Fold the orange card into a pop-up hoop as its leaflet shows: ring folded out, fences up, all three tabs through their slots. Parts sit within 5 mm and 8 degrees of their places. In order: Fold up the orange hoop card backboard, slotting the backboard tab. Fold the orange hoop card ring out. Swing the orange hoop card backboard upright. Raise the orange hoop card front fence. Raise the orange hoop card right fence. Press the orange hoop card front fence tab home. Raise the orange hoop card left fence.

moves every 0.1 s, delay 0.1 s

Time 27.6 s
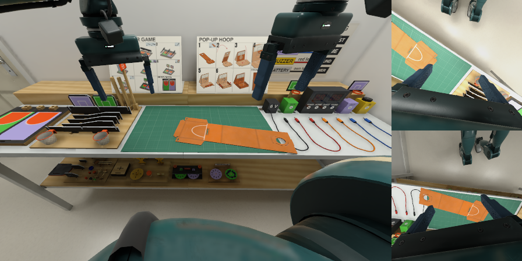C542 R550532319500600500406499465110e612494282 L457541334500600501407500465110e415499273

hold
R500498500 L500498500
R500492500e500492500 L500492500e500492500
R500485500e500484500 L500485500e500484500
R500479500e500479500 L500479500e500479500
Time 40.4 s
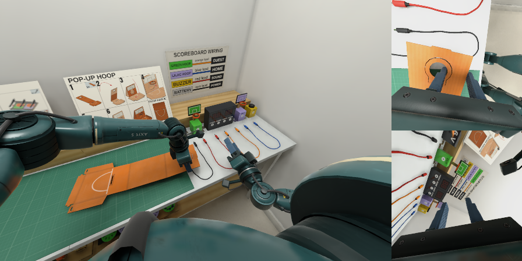C542 R535598343475500597434427483042e620580270 L494621335519598505525500403046e428540291

R463510488498500508500 L493480519502500492500
R462510487498500508500 L493479516502500491500
R462511487498500507500 L493480514503500491500
R461511488498500508500e463529492 L494484510502500493500
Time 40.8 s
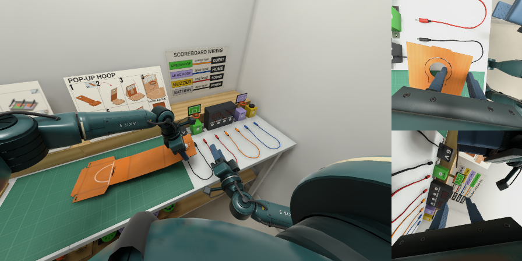C542 R519602338475500597442420485042e606598264 L491613343530595508525500403046e422540289

R461511488498500508500e463525493 L496489507501500495500
R462511488498500508500e463521492 L498494504
R462511487498500508500e464518497
R463510489498500507500e468513507 L501500500500501499500
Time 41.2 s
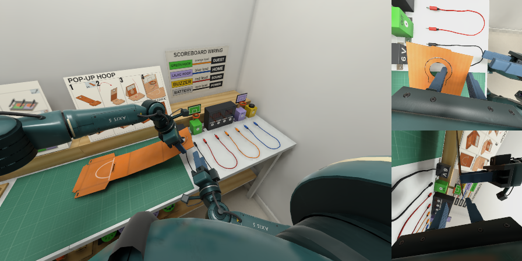C542 R502606332476500597452413488042e589609260 L489607346537592510526500403046e418540287

R465509493498499506500e470510512
R473506502498499505500e475507508
R482504511498500503500e481505505
R489502519 L500500500
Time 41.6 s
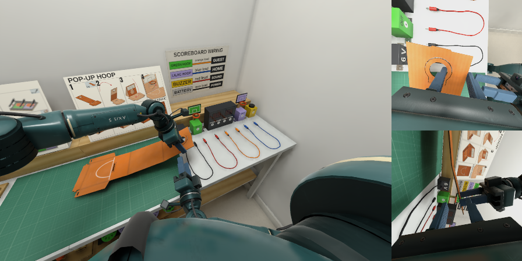C542 R487610330475500597461409490042e576614263 L489607346538592509525500403046e419540287

R492501524
R494500525
R495500523
R496500518
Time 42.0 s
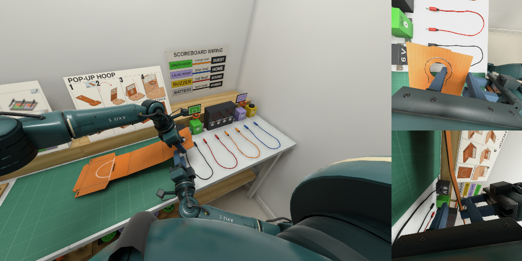C542 R483610339476500597462408491042e570615268 L489607346538592509525500403046e418540287

R497500512
R498501506
hold
hold
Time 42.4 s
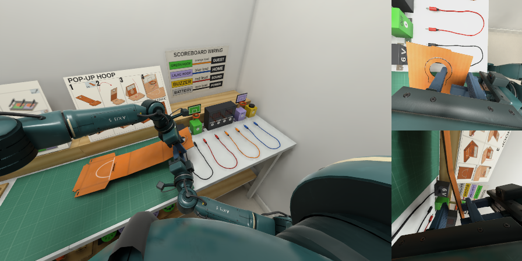C542 R482610345475500597461408491042e568615271 L489607346538592509525500403046e418540287

R500499500500500501460
R500500500500500500460
R500500500500500500460
hold
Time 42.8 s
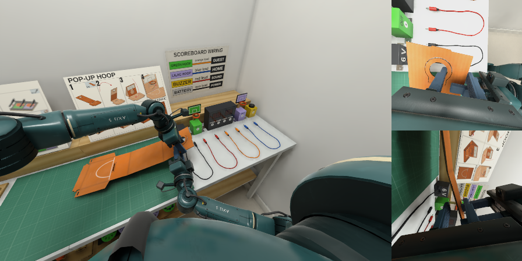C542 R481610345475500597462408491027e568615271 L489607346538592509525500403046e418540287

hold
hold
hold
hold
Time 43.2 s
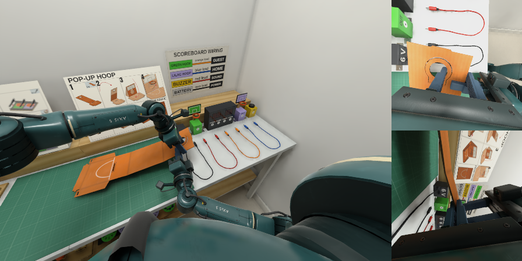C542 R481610345475500597462408490002e568615271 L489608346538592510525500403046e419540288

hold
hold
L499498500500500500514
hold
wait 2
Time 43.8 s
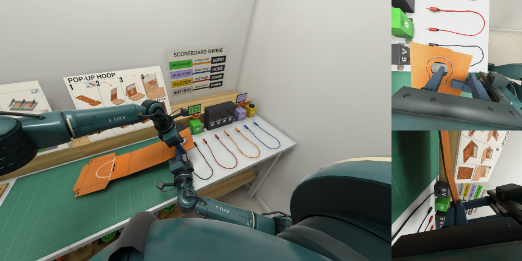C542 R481610345475500597462408491002e568615271 L489607346538592510525500403060e418540287

L500499499
L498495499
L495490498500499499500
L490485497499497498500
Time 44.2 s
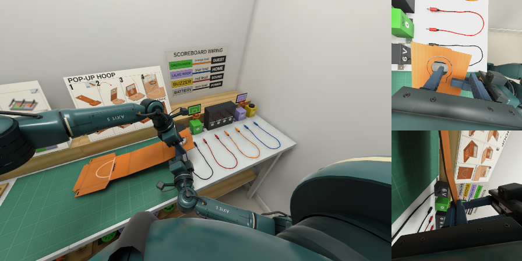C542 R481610345475500597462408491002e568615271 L488606346538592510525500403060e418539287

R502500501501500499500 L485483495496493497500
R506499503502499496500 L480489492493487495500
R512498506502497491500 L476497490491481493500
R521497510504495486500 L474502489489478491500
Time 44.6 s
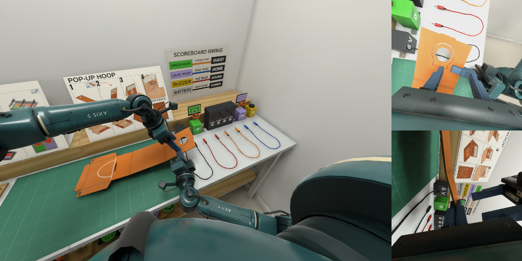C542 R483610346474499597459410488002e569614271 L481600343542590510539491408060e410537284

R528496514506493481500e541483518 L473504489488476490500e471502480
R532496517508492478500e547476521 L473505489488475490500
R533496517509492477500e546472519 L472504489488475491500
R532498516509492477500e543469516 L472504489488476490500
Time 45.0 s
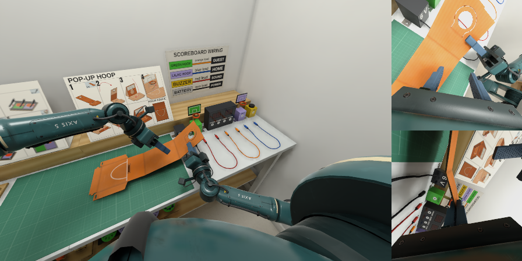C542 R496609352464499593437426475002e586607278 L469602338552585512566469432060e398538275

R530498515510492477500e538468514 L472505489489476490500
R527499513510492479500e533469512 L472505489489476490500
R523500511508493482500 L472504489488476490500
R516501508506496487500 L472504490488476491500
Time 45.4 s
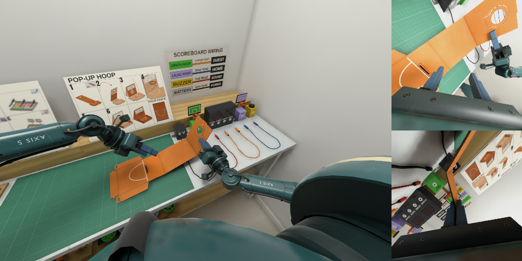C542 R509608359452499588422454457002e603593284 L456604333559579519579449466060e387540264

R510500505504498491500 L471507490488475491500
R505500502 L471514490488476490500
L471522490489476490500
R500501500 L471532490489477491500
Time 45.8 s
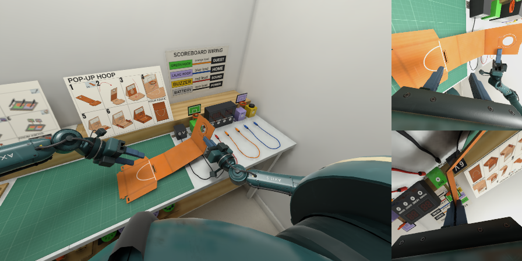C542 R513609360449500586419464453002e608588286 L444608329562574528575434507060e379542252

L474534491490480492500
L480528494493485494500
L488517496496490497500
L495508498
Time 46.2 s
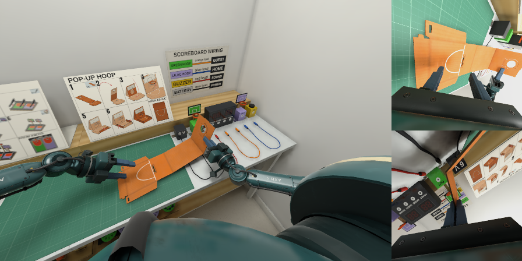C542 R513609360450500586419464453002e608588286 L434621325561571535562429534060e376549243

L499502500
L500500501500500500500
hold
hold
L500504500500500500460
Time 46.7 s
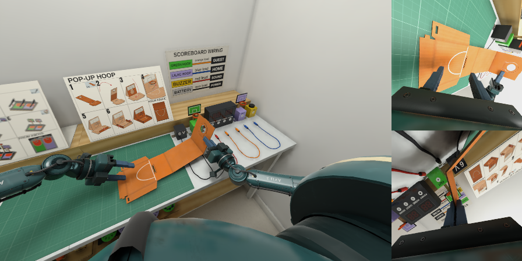C542 R513609360450500586419464453002e608588286 L433622325561571536561430536060e376549243

L501509499500500500460
L501513499500500500460
L501515499500500500460
L501515499500500500460
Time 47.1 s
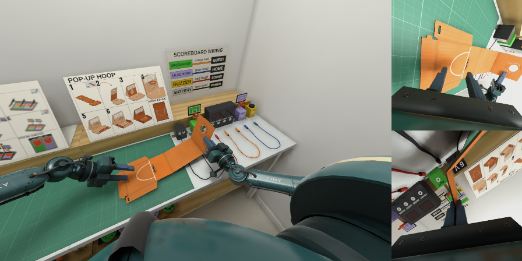C542 R513609360450500586419464453002e608588286 L433626324560571536561430536041e376551243

L501514500
L501512500
R499500500501500499500 L500511500
R496496498503500496500 L499510500
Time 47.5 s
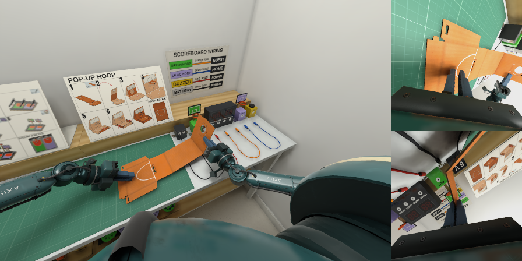C542 R513609360450500586419464453002e608588286 L434632324561571536561430536005e377555244

R492491495504500492500 L500508499
R487485492507500486500 L500507499500500500500
R481480489509500481500
R476478487511500478500
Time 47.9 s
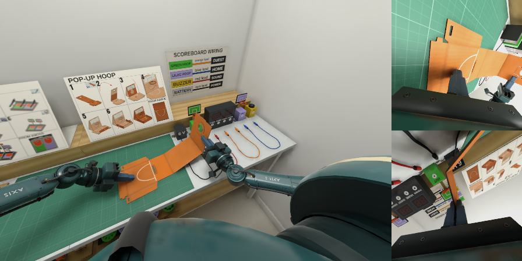C542 R509604358449498586416478450002e607588287 L434634325561570537561429536000e378557245

R474478486511500477500e487502517
R472480485511500476500e482504518
R471483485512500476500e478507516
R469485484512500477500e473510515
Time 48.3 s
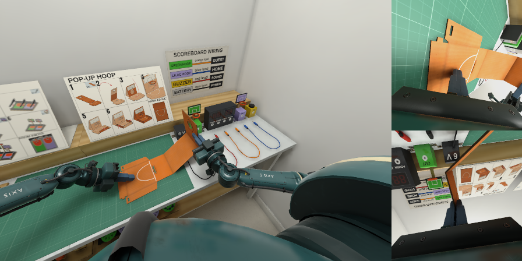C542 R499594352449499586415516450002e601589293 L434634325561570537561429536000e378557244

R468487484511501477500e470511515
R467490483512501477500e466512514
R466493483512501477500
R467496484512500477500
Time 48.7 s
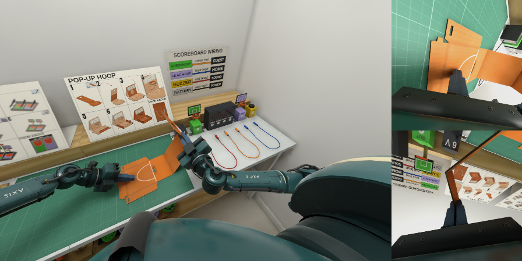C542 R485588344449499586427554457002e589594299 L433634325561570537561429536000e378557244

R469500485512500477500
R472504487512501477500
R475507489512501477500e471503509
R479510491512501476500
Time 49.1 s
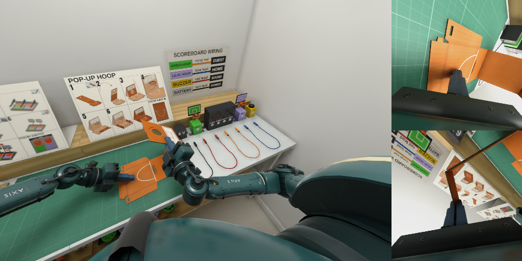C542 R472587336449499586451582471002e574598303 L434634325561570537560429536000e378557244

R481512492512501476500
R483513493513501476500
R485514494513501476500
R487514496512501477500e484497506
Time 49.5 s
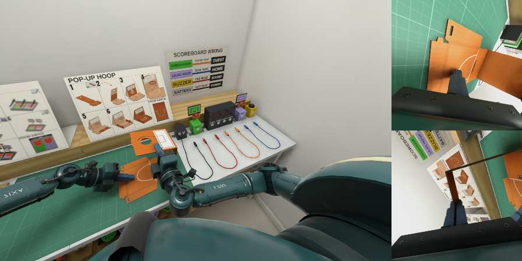C542 R464591331449500586483598490002e565598305 L434634325561570537560429536000e378557244

R490515497512501477500
R491515497513501476500
R492515498513501476500 L500505499
R493515499513501476500
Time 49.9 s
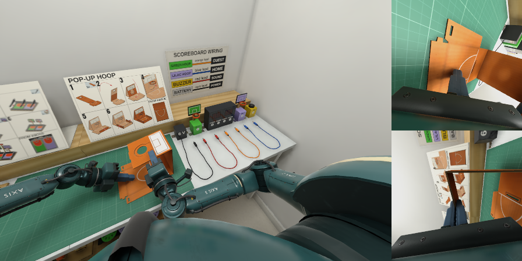C542 R459598329448500586517598511002e559598307 L434634325561570537560429536000e378557244

R495515499513501476500e489496505
R496515500513501476500e490495506
R496514500513501477500e491496504
R498513501513501477500e492496504
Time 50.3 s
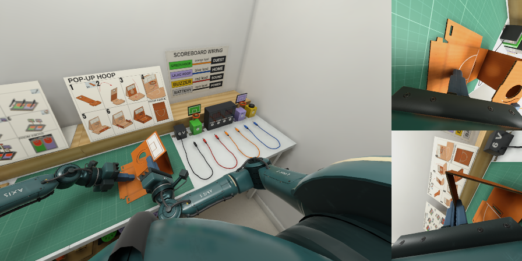C542 R457604327448500586549582530002e555596309 L434634325561570537560429536000e378557244

R499512502513501476500
R501512502513501476500
R502511503513501477500
R504509504512501478500
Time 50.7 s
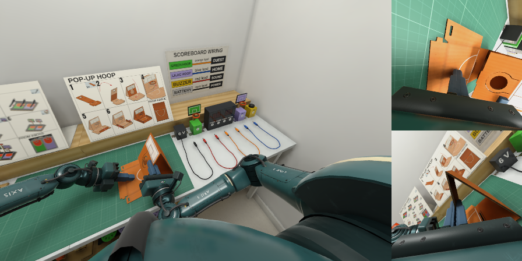C542 R457609327448500586573553544002e553594311 L434634325561570537560429536000e378557244

R505506505511501480500
R505504505508501485500
R504502504505501491500
R502501503502501495500
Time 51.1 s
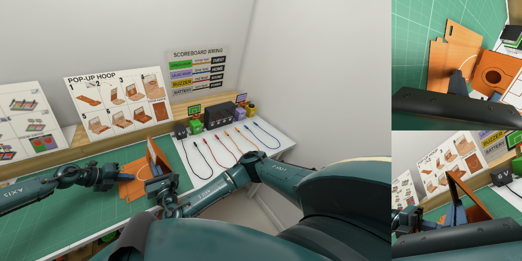C542 R459612329449500586583523550002e553592313 L434634325561570537560429536000e378557244

Re498497503
hold
hold
hold
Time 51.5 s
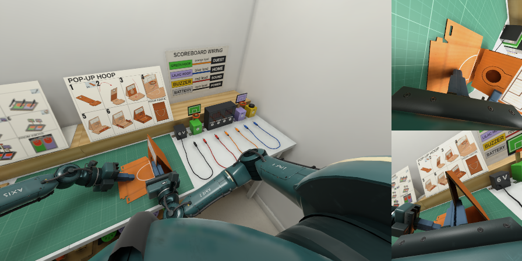C542 R460612329449500586584518551002e553591314 L434634325561570537560429536000e378557244

R499501501501501498500
R499503501502501496500
R498504500503501494500
R497505500504501492500
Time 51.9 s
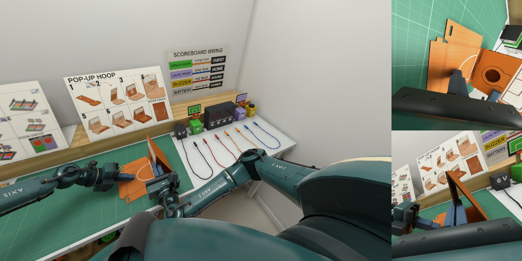C542 R459613329449500586585514551002e553591314 L434634325561570537560429536000e378557244

R497505500503501493500
R498504500502501495500
hold
R499501501500501499500
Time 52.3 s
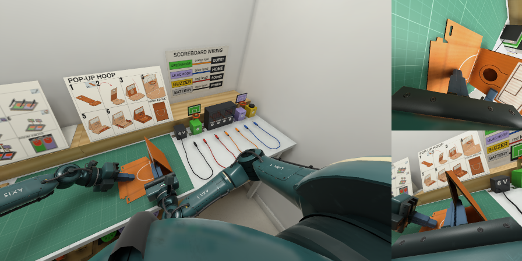C542 R458615328449500586586504551002e551591314 L434634325561570537560429536000e378557244

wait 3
R499501501500501499500
R499501501501501498500
R498502500501501497500
R497502500502501496500
